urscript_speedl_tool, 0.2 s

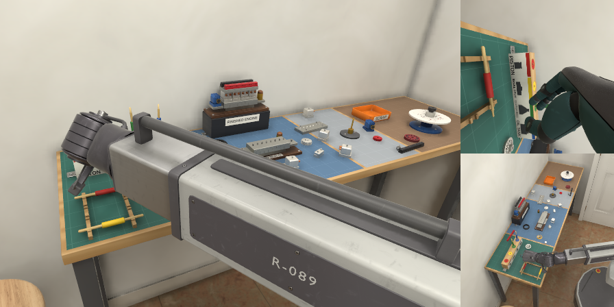R -240 377 639, 34 72 60, -79 -13 60, 19, tips 15 30 122, 24 65 123, 6 65 123, -8 31 79, -18 32 70. Base. Camera 475, 2 48 88, 100 -4 0

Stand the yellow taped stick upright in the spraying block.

speedl(in_tool([0.051, -0.071, -0.037, 0.24, 0.59, 0.31]), a=5)
rq_move(200)
set_thumb([0.000, 0.000, 0.000])
set_index([0.000, 0.000, 0.000])
set_middle([0.000, 0.000, 0.000])
set_ring([0.000, 0.000, 0.000])
set_little([0.000, 0.000, 0.000])
set_base([0.000, 0.000, 0.00])
